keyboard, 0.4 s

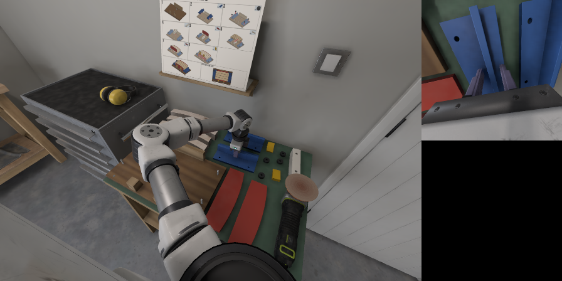R 133 620 543, 6 99 13, 40 -14 91, 36. Base. Head 22 45. Camera 662, 0 71 71, 100 0 0

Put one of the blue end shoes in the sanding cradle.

> x36
